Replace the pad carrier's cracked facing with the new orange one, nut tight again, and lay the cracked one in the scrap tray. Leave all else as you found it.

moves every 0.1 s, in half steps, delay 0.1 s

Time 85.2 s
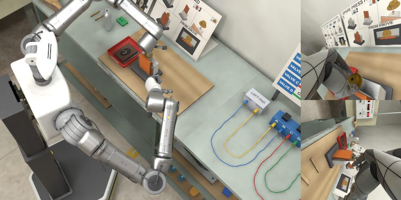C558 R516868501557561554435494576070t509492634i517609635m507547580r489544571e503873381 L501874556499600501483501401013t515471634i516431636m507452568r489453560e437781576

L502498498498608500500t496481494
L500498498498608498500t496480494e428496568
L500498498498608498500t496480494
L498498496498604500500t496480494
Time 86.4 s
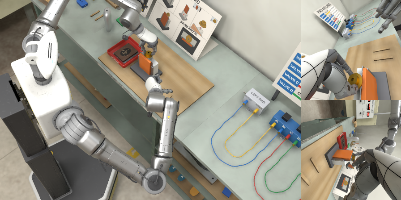C558 R516868502557561554435494576070t509492634i517609635m507547580r489544571e503872380 L502874556500600500402500519016t515473634i517429636m507452568r489453560e408793605

L496496498500416502500t500501500e539464463
L498496500502402502500t500503500i500499499
L500496502502392500500t499506500i500494499m500501503r500501503
L500496502504388498500t499509500i501488499m500503505r500503506
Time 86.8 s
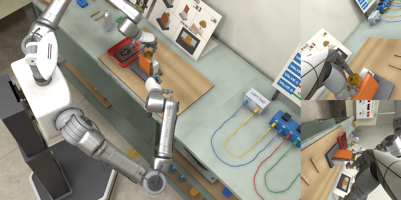C558 R516868501557561554435494576070t509492634i517609635m507547580r489544571e503872380 L501873556500600498412499453021t514476634i516426636m507452569r489454561e418786596

L498498500504386500500t498509500i500488499m500502508r500503507
L498498500504384502500t499505500i500494500m500500507r500502507
L498498500504384502500t500501500m500499506e585510423
L498498500504386502500t500499500m500499504r500500503e575512425
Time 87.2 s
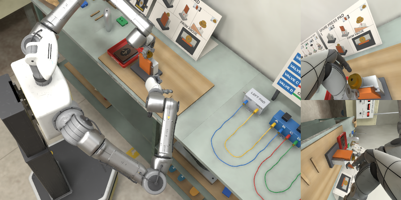C558 R517868501557561554435494576070t509492634i517609635m507547580r489544571e503872380 L502873556501600498475499403033t513484634i516415635m507454578r489457570e435786582

L496498500504386502500i500501500
R496498502 L496498500502386502500
L496500502502386502500e548540456
L496500504502386502500e540528455
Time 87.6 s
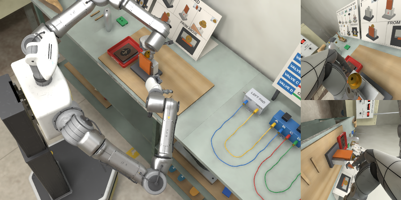C558 R517868501557561554435494576070t509492634i517609635m507547580r489544571e503872381 L502873556500600499555499416032t513483634i516416635m507453580r489457571e446792572

L496498502502386502500
L496496500500386500500
L496500502500386500500
L496500504500386502500e500550526
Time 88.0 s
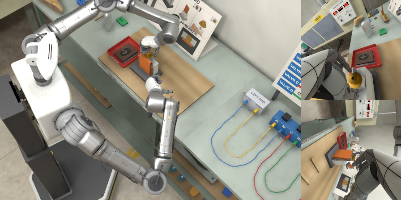C558 R517868501557561554435494576070t509492634i517609635m507547580r489544571e504872381 L502873555501600500597499474032t513483634i516416635m507453580r489457571e449797570

L496500502498386502500
L496498502498386500500
L494498501500386500500
L494498501498386500500t500501500
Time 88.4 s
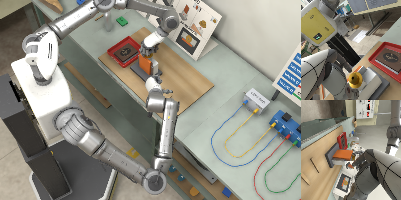C558 R517868501557561554435494576070t509492634i517609635m507547580r489544571e503872380 L502873556500600501578499562032t513483634i516416635m507453580r489457571e443805582

L494498501498384500500t500497500i500504500
L494496501498384500500t501496500i500505500
L494496501496386498500
L496498500496386498500t499500500i500501500
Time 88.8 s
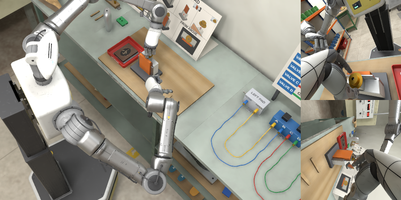C558 R516868501557561554435494576070t509492634i517609635m507547580r489544571e503872380 L502873556499600502516499599027t514480634i516420635m507453580r489457571e431804594

L496500500498388498500t500495499i501506499m500500499r500500499
L496500500498390498500t500500501i500501500m500500501r500500501
L496498498496420498500t501497500i500503500m500500501r500500501
L496496498496462498500t500497501i499503501
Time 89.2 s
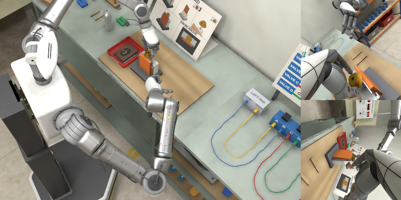C558 R516868501557561554435494576070t509492634i517609635m507547580r489544571e503872380 L502873556499600500437499578024t514478634i517423635m507453580r489457572e412793603

Lt501495500
Lt501495500i500505500
L496500500t501495500i500507500
Lt501495500i501507500
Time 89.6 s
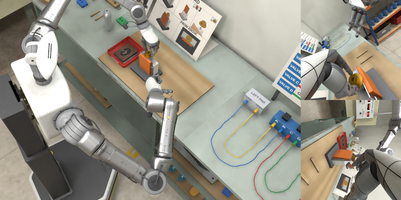C558 R517868502557561554435494576070t509492634i517609635m507547580r489544571e503872380 L502873556500600500434500575015t515472634i516429636m507453580r489457572e411793604

Lt500501500i500504500
L494500497t500493498i501509497m500500499r500500499
Lt501484496i502516495m500500496r500500497
Lt502479494i504520493
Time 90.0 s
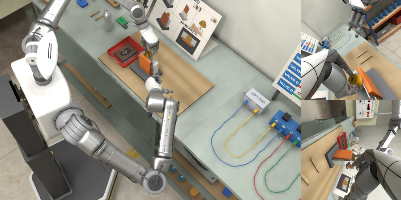C558 R517868501557561554435494576070t509492634i517609635m507547580r489544571e503872380 L502874556500600500434500575013t515471634i516431636m507453579r489457571e411793604

Lt502480494m500500496r500500497
Lt502479494i503521493m500500497r500500497
L496498498500508500500t502480494m500500497r500500497
L496498498502540500500t502480494m500500497r500500497e524530498
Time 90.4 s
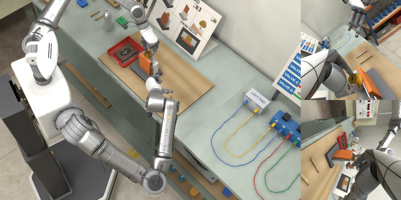C558 R516868501557561554435494576070t509492634i517609635m507547580r489544571e503872380 L502874556500600500434500575012t515470634i516431636m507453575r489457567e411793604

L496500500502574500500t502480494m500500497r500499497
L496500500500596500500t502480494m500500497r500499497
L496500500500608502500t502480494m500500497r500499497
L496500500500612502500t502480494m500500497e596536442
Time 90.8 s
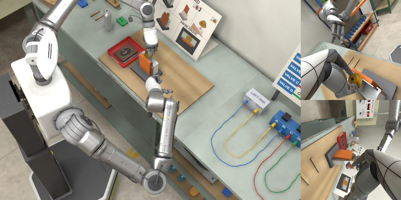C558 R517868501557561554435494576070t509492634i517609635m507547580r489544571e503872380 L501874556501600500495500600012t515470634i516431636m507453570r489455562e423803600

L498500500500614502500t502480494m500499498r500499498
L498498500502614500500t502480494m500499498
L498500500504612500500t502480494r500498499
L498500500504612500500t502480494
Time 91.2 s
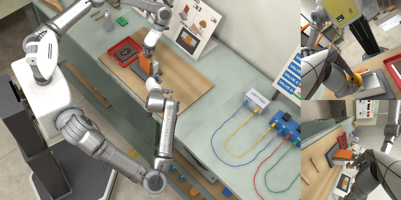C558 R516868501557561554435494576070t509492634i517609635m507547580r489544571e503872380 L501874556501600498571501571013t515470634i516431636m507452568r489454560e440808586

L498498500504614500500t501480494
L498500500504614500500t501480494e547478428
L498500500504614500500t501480494e532450431
L498500500504614498500t501481494
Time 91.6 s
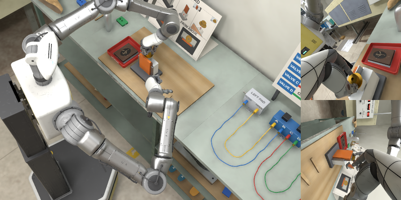C558 R516868501557561554435494576070t509492634i517609635m507547580r489544571e503872380 L501874556500600498600500495013t515470634i516431636m507452567r489453560e449802573

L500498500504614498500t501481494
L500498500504614498500t501481494e492444475
L500498500502614498500t501481495
L500498500500614498500t501481495i504522492
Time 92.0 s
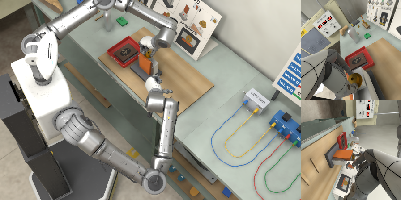C558 R516868501557561554435494576070t509492634i517609635m507547580r489544571e503872381 L501874556499600500564500423012t515469634i516430636m507452567r489453560e447789568

L500500500500614498500t501481495
L500498500500616498500t501481494
L500498498500614498500t501481494
L500498498498614498500t501481494
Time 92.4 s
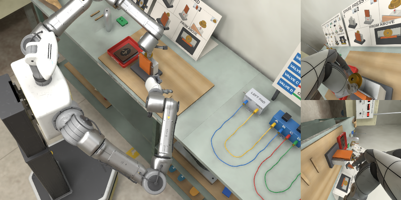C558 R516868501557561554435494576070t509492634i517609635m507547580r489544571e503872380 L501874556499600501485500401012t515469634i516430636m507452567r489453560e437781575

L500498498498614498500t501481495
L498498498498614498500t501481495
L498498496498612498500t501481494
L496498496498608498500t501481494
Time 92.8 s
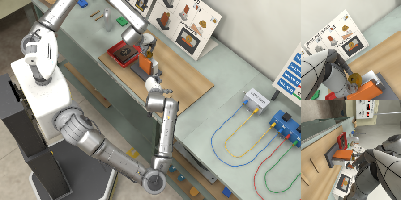C558 R516868502557561554435494576070t509492634i517609635m507547580r489544571e503872380 L501874556499600501417500445013t515470634i516431636m507452567r489453560e422780590

L496500496498604500500t501481494e432534566
L496500496498594500500t501481494
L496498496496584500500t501481495
L496498498496568498500t500487497i502515496
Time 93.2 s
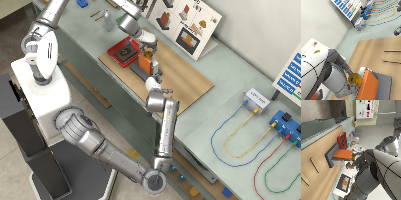C558 R516868502557561554435494576070t509492634i517609635m507547580r489544571e503872380 L501874556499600502401499512013t515470634i516430636m507452567r489453560e410789602

L498498498496538498500t500497499i500504499
L496498498498502500500t500500499i500499500
L496498498498462502500i500499500e516470479
L496498496498432502500t500501500e530450463
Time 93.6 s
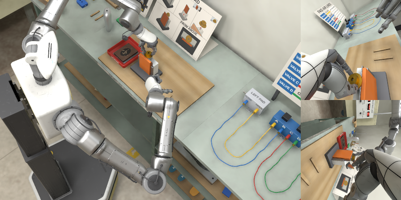C558 R516868502557561554435494576070t509492634i517609635m507547580r489544571e503872380 L501874556500600500401500517015t515471634i516428636m507452567r489453560e409791604

L496496498500412500500i500500499e544464460
L498496500502400500500t499503500i500497499
L500496502502392500500t499506500i500493499m500501505r500502504
L500496502504388500500t499509500i501489500m500501506r500503507
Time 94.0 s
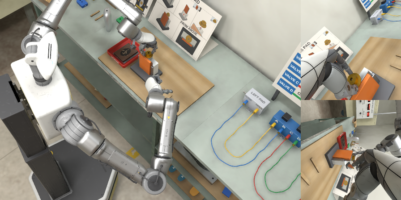C558 R516868501557561554435494576070t509492634i517609635m507547580r489544571e503872380 L501873555500600498413499450021t514475634i516424635m507452569r489454561e419784595

L500498500504384500500t498508500i500491500m499500507r500503507
L498498500504384500500i500496500m499500507r500501506e588502422
L496498500504384502500t500502500m500500506r500500504
L496498502504386502500e573518428
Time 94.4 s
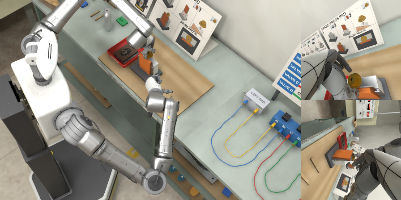C558 R517868501557561554435494576070t509492634i517609635m507547580r489544571e503872380 L501873556501600499479499402032t513482634i516415635m507453578r489456570e435784580

L498500502502386502500
L498498502502386502500m500500501
L496498500502386502500e547552466
L494500499502386502500e537540467
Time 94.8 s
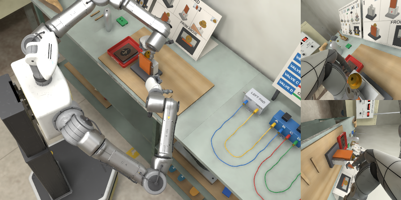C558 R517868501557561554435494576070t509492634i517609635m507547580r489544571e503872381 L501873556501600500550499413032t513483634i516415635m507453580r489456571e444789572

L496500502500386502500e528534474
L498498502500386500500
L496496502500386500500
L496498502498386500500
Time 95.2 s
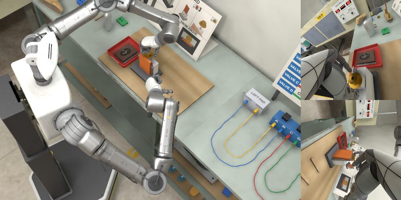C558 R517868501557561554435494576070t509492634i517609635m507547580r489544571e503872380 L502873555500600501599500489033t513483634i516415635m507453580r489456571e449799570

L496500502498386500500e482538545
L496500502498386500500
L494498501498386500500
L494496501498386500500i500501500
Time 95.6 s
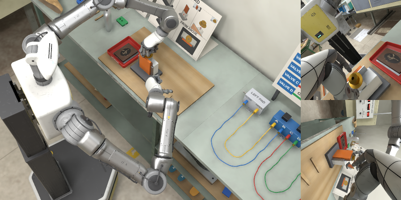C558 R517868501557561554435494576070t509492634i517609635m507547580r489544571e503872380 L502874555500600501575499566033t513483634i516415635m507453580r489456571e442803582

L494496503498386500500t501496500i500504500
L496496502496384500500i500505500
L496498502496384498500
L496500502496386498500i500502500
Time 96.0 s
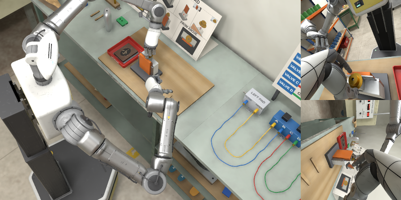C558 R516868501557561554435494576070t509492634i517609635m507547580r489544571e503872380 L502874556499600502501499600027t514479634i516420635m507453580r489456571e426800597

L496498500496388498500t500501500i500500501
L496498500498394498500t500498500i500503500
L496498498498428498500t501496500i500505500
L496498498498470498500i500506500
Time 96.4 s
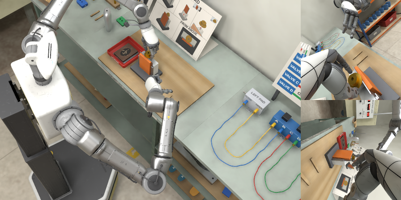C558 R516868501557561554435494576070t509492634i517609635m507547580r489544571e503872380 L501874556499600500437499577024t514477634i516423635m507453580r489456571e413790602

Lt501496500i500505500
L498498502i500505500
Lt501497501i500506500
Lt500497501i500505500
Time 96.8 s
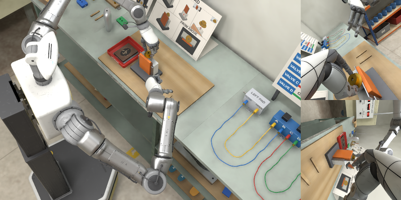C558 R517868502557561554435494576070t509492634i517609635m507547580r489544571e503872380 L501874556500600500434500575017t515473634i516429636m507453580r489456571e412790602

Lt501496500i500501499
L498498500t501494499i500500499
Lt501493498i501508498
Lt501487497i502517496m500500497r500500498
Lt502480494i504523493r500500497
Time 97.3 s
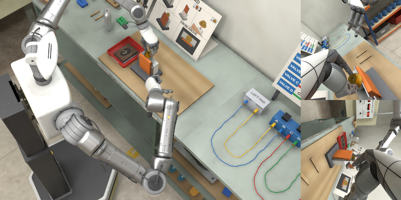C558 R516868502557561554435494576070t509492634i517609635m507547580r489544571e503872380 L501874556500600500434500576013t515471634i516429635m507453580r489456571e412790602

Lt502480494m500500496r500500497
L498498500500512500500t502479494i503521493m500500497r500500497
L496498500500546500500t502479494m500500497r500500497
L496498500500578500500t502479494m500500497r500500497
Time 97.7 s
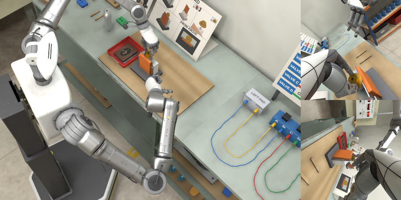C558 R516868501557561554435494576070t509492634i517609635m507547580r489544571e503872380 L501874556500600500440500580013t515470634i517431636m507453575r489456567e414793603

L498498500500600500500t502479494m500500497r500499497e570552476
L500498500500610500500t502480494m500500497r500499497
L500498500500612500500t502480494m500500497r500499497
L500498500502614500500t502480494m500500497r500499498
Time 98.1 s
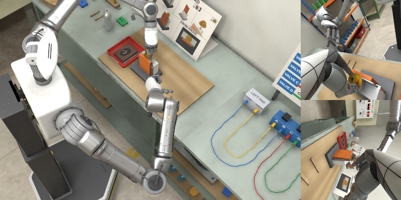C558 R516868501557561554435494576070t509492634i517609635m507547580r489544571e503872380 L501874556501600499510501600012t515470634i516430636m507452571r489455562e429803596

L500498500502614502500t502480494m500500497r500499498
L500498500504614502500t502481494m500499498r500499499e586512412
L500498500504614500500t502481494
L500498498504614500500t501481494
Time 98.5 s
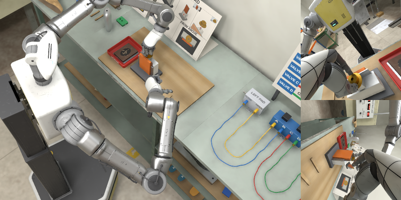C558 R516868501557561554435494576070t509492634i517609635m507547580r489544571e503872380 L501874556500600499580501559012t515469634i516430636m507452568r489454560e444805581

L500498498504614500500t501481494
L500498498504614500500t501481494e525466442
L500498498504614498500t501482494
L500498498502614498500t501482494
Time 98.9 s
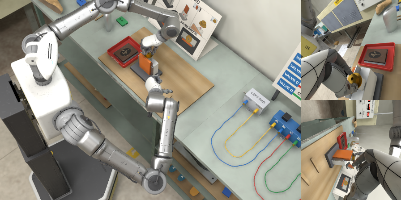C558 R516868501557561554435494576070t509492634i517609635m507547580r489544571e503872380 L501874556500600499598500481012t515469634i516430636m507452568r489454560e449799570

L500498500502614498500t501482495
L500498500502614498500t501482495i504523492e481442492
L500498498502616498500t501482495
L500498498502614498500t501482495
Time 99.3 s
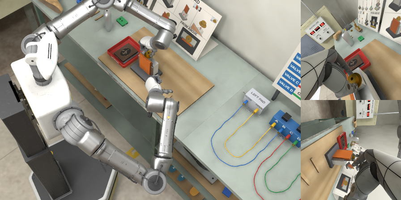C558 R516868501557561554435494576070t509492634i517609635m507547580r489544571e503872380 L501874556499600500552500414012t515469634i516430636m507452568r489454560e445787569

L500498498500614498500t501482495
L498498498498614498500t501482494
L498498498498616498500t501482494e437472554
L498498498498616498500t501481494
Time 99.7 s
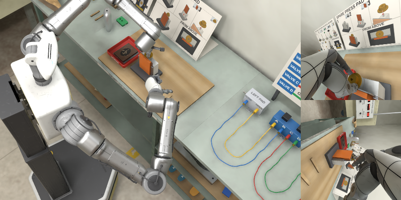C558 R516868501557561554435494576070t509492634i517609635m507547580r489544571e503872380 L501874556499600500471500404013t515469634i516430636m507452568r489454560e433779579

L498496498498614498500t501481495
L498498498498612498500t501481495
L496498498498608500500t501480494
L494498497498602500500t501480494e436534560
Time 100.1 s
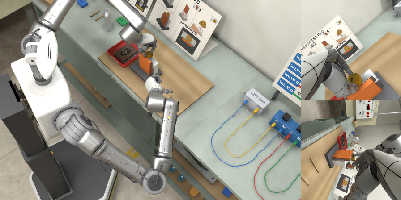C558 R516868502557561554435494576070t509492634i517609635m507547580r489544571e503872380 L501874556499600501410500457013t515470634i516431635m507452568r489454560e417781594

L496498498498590498500t501480494
L496498498498582498500t501480494e461574557
L498498500496564498500t500489497i502512497e471590554
Lt500499500i500501500
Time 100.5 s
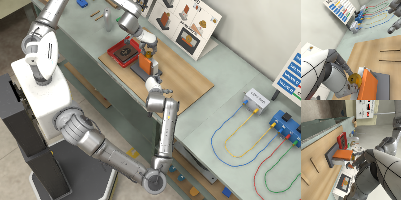C558 R516868501557561554435494576070t509492634i517609635m507547580r489544571e503872380 L501874556500600501402499521013t515470634i516431635m507452568r489454560e408793605

L498498498498494500500t500500499i500499500
L496496496500456502500t500501500
L496496496500428502500i500499500e534450463
L498496498500408500500t500501500e546470462
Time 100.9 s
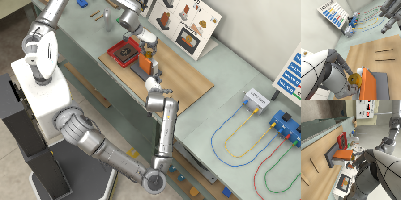C558 R516868501557561554435494576070t509492634i517609635m507547580r489544571e503872380 L501874555499600499400499508016t515472634i516428636m507451568r489454560e411788602

L500496502502398500500t499503500i500496500
L500496504504392500500t499507500i500492499m500501505r500502505
L498496502504388500500t499509500i500489499m500501506r500503507
L498498500504384500500t499507500i500492500m499500506r500502507
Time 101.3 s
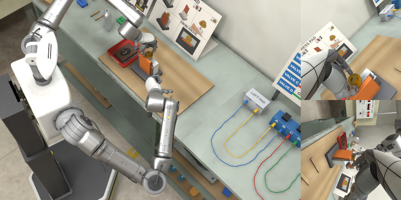C558 R516868502557561554435494576070t509492634i517609635m507547580r489544571e503872381 L501874556500600498415499447022t514476634i516424636m507452569r489455562e420785594

L498498498504384502500m499500506r500500505e588504422
L498498500504386502500m500501506r500500504
L496498500504386502500e573520428
L496500502504386502500m500500502
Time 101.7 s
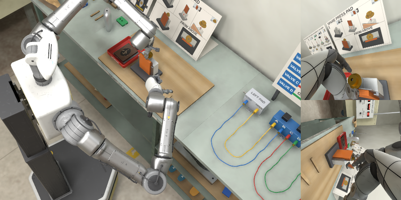C558 R517868501557561554435494576070t509492634i517609635m507547580r489544571e503872381 L502873556501600499483499401032t513482634i516416636m507453578r489456570e436785580

L496498502502386502500
L496500502502386502500e546544462
L496500502502386502500e538530459
L496500500500386502500
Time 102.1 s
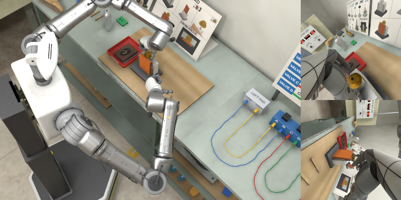C558 R517868501557561554435494576070t509492634i517609635m507547580r489544571e503872381 L502873556500600500570500428032t513483634i516416636m507453580r489457571e448793569

L496498500500386500500
L496498504500386500500
L496500504498386500500e493546535
L496500502498386500500
